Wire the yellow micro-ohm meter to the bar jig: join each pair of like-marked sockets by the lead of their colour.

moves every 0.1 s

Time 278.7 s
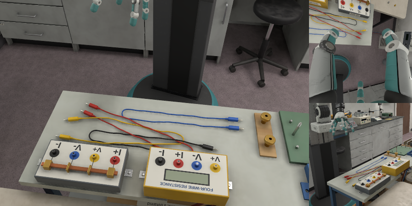C548 R477603432466590473443503582158t500410647i585472647m553573647r447573647l415472647e525483524

R499499501t500501500i498501500m499499500r501499500l502501500
Rt500506501i493502502m496494502r504494502l507502502
Rt500529507i477507506m486481506r514481506l523507506
Rt500538507i477507505m486481505r514481505l523507505
Rt500538504i477508504m486481504r514481504l523508504
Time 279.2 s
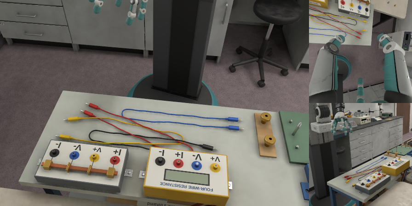C548 R477603432466590473443503582125t500434653i568477651m543559651r457559651l432477651e525483524

R500500501t500530499i477508501m486481501r514481501l523508501
Rt500520497i477508499m486481499r514481499l523508499
Rt500515496i478507498m486481498r514481498l522507498
Rt500512494i479507496m487482497r514481496l520507497
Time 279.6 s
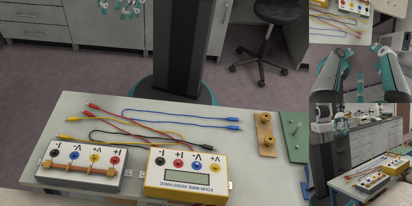C548 R477603432466590473443503582068t500466651i542486652m527537652r473537652l458486652e525483524

Ri483505495m489485497r513482494l518506497
Rm490486497r513482493l517505497
Rm491488496r512483491l514504496
Ri498501499m494491497r512484489l509503497
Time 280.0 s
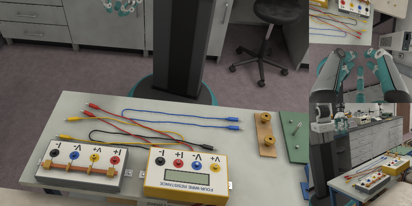C548 R477603432466590473443502582031t500474646i526491647m514520648r489516644l478493648e525483524

Rr511485488
Rr510486487
Rm499499500r510487486
R499499502r509488485
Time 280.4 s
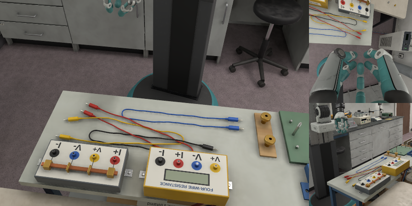C548 R477603432466590473443503582015t500474646i526492647m511515646r501499630l482494646e525483524

Rr508489484
R499499502r507490483
Rr506491482
R499499501r504493484
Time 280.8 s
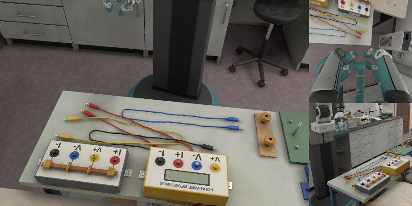C548 R477603432466590473443502582025t500474646i526492647m511515647r510486610l482494646e525483524

Rr502496487 B501500500
Rr501499490 B508501500
Rr500500492 B520502500
B532502500
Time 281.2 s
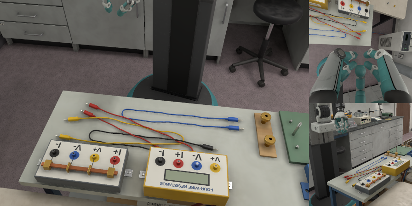C548 R476602430465590473443503582028t500474646i526492647m511515646r512483596l482494646e524483520

B541503500
B544503500
B541503500
B532502500
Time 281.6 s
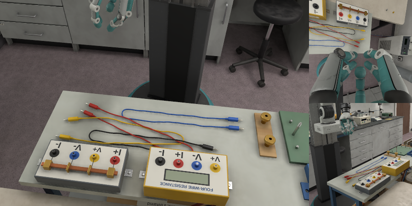C548 R470603411466590474443502582028t500474646i526492647m511515646r512483593l482494646e519483503

B521502500
hold
hold
hold
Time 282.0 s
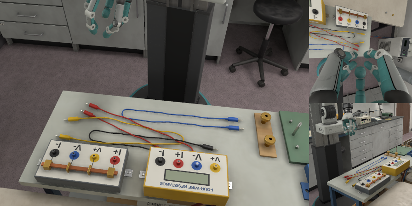C548 R469603407466590474443502582028t500474646i526492647m511515646r512483593l482494646e518483499

hold
hold
hold
hold
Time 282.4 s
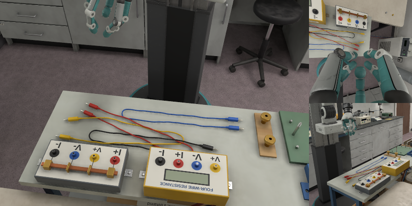C548 R469603406466590473443502582028t500474646i526492647m511515646r512483593l482494646e518483498

hold
R501500501500499500500
R509503500502496498500
R519506499503491496500
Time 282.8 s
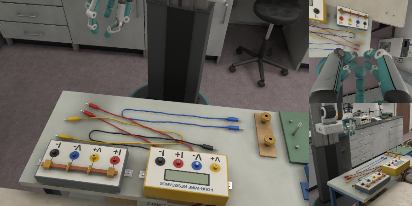C548 R471603406467591474441502581028t500474646i526492647m511515647r512483593l482494646e517483498

R528509497504487495500
R533511497505484494500
R535512496505483493500
R536512496504482492500
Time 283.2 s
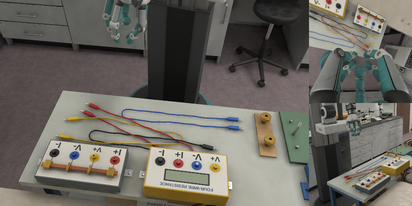C548 R485608405480595474425502566028t500474646i526492647m511515646r512483593l482494646e517483496

R537512496504482492500
R537512496503482492500
R538513496502482492500
R538513496502482492500
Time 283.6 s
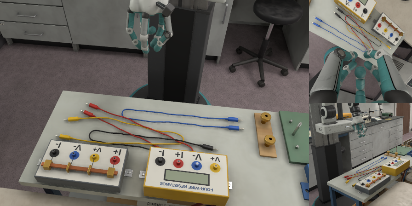C548 R501614402497597476411508545028t500474646i526492647m511515646r512483593l482494646e517484491

R539513496502482492500
R540513495501482492500
R540514495500482492500
R541514496499482491500
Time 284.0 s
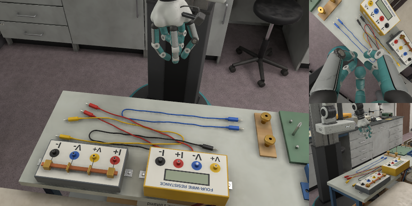C548 R519620400513597480404518520028t500474646i526492647m511515646r512483593l482494646e518485483

R541514496499482491500
R542514495498482492500
R543515495497482492500
R543515496496482492500
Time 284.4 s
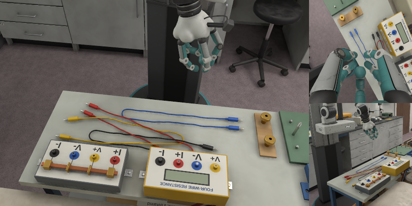C548 R538627398529594483404528494028t500474646i526492647m511515646r512483593l482494646e520489473

R544515495495482492500
R544515495494482493500
R543521496494483493500
R540526496494485493500
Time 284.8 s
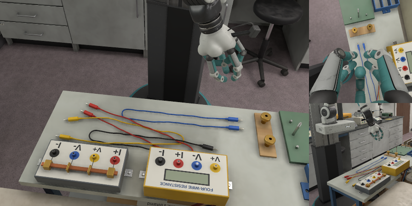C548 R557634395542590486413536467028t500474646i526492647m511515646r512483593l482494646e525494462

R527532497497489495500
R512534498499493496500
R503530500
R500521501501499499500
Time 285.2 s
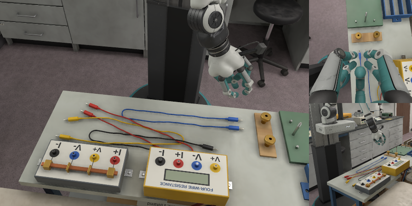C548 R565648394549587489419540457028t500474646i526492647m511515646r512483593l482494646e528504449

R499510502
hold
hold
hold
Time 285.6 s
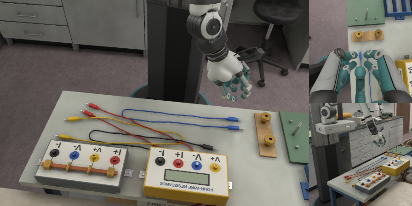C548 R565651394549587490419540457028t500474646i526492647m511515646r512483593l482494646e528505446

hold
R501508496499498499500
R502519491499496499500
R503527487500494500500
R504528486500494500500
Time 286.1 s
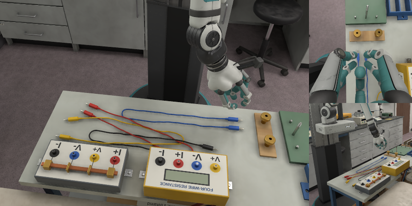C548 R566658391550586492422541452028t500474646i526492647m511515646r512483593l482494646e529512440

R503526487500494500500
R502522489500495500500
R502517492499496500500
R502513495
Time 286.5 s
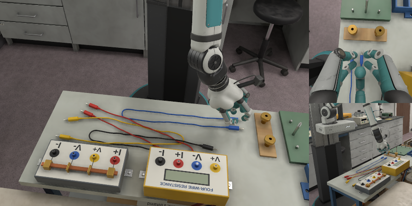C548 R568668386550586496426541446028t500474646i526492647m511515646r512483593l482494646e530522432

R500506498500499500500
R499501500
R499499501
hold
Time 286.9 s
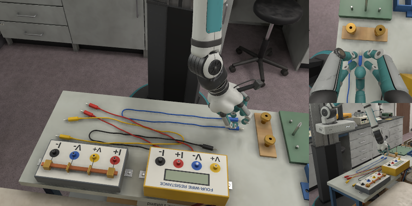C548 R568670385550586497426541446028t500474646i526492647m511515646r512483593l482494646e530524431

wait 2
R500506501
R499514501
R499518501
R499517501499500500500
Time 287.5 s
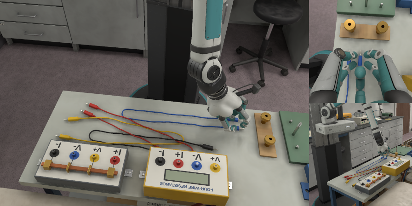C548 R568675385550586497427541446028t500474646i526492647m511515646r512483593l482494646e530528429

R499513501
R499510501
hold
hold
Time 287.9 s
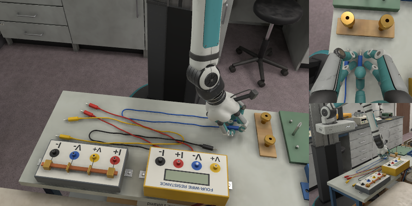C548 R568680385550587497427540445027t500474646i526492647m511514646r512483593l482494646e531532427

R500499501
hold
hold
R499500501l500500501
R499501501
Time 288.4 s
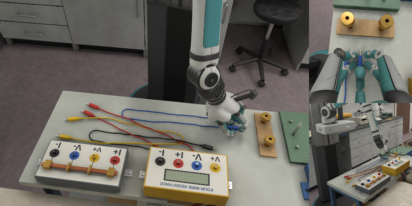C548 R568680385550587496426540445027t500474646i526492647m511514646r512483593l483494646e531532427

Rm500501501
Rm500502501
Rm500503501l497502501
Rm500505502
Rm493493499l509506499
Rm490488494l514507494
R500501501l513506494
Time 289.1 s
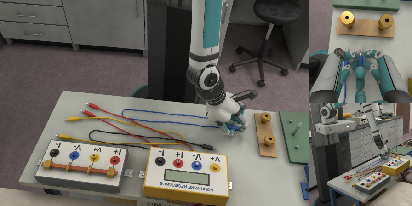C548 R567680385550587496426540445024t500474646i526492647m508510646r512483593l488496646e531532426

Rm493494495l506504496
Rl505506497
Rm492496496
hold
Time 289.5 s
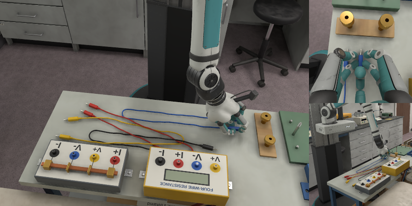C548 R568681384550587496426540445024t500474646i526492647m508509646r512483593l489496646e531532426

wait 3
Rm488485488l518506488
Rl518507487
hold
Rm487488489l516509489
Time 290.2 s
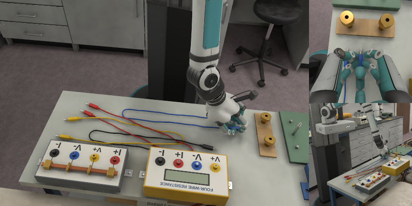C548 R568681384550587497426540446023t500474646i526492647m509507646r512483593l491494645e531533426

Rm486489489l514509490
hold
hold
hold
hold
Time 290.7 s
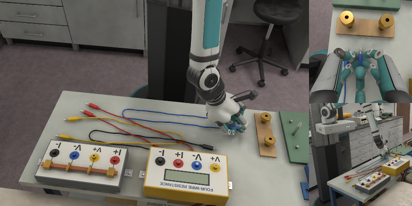C548 R568681384550587496426540446023t500474646i526492647m509507646r512483593l491494645e531533426

R499484501498498501500
R499468501495496503500
R498458500491494505500
R497456498489492507500
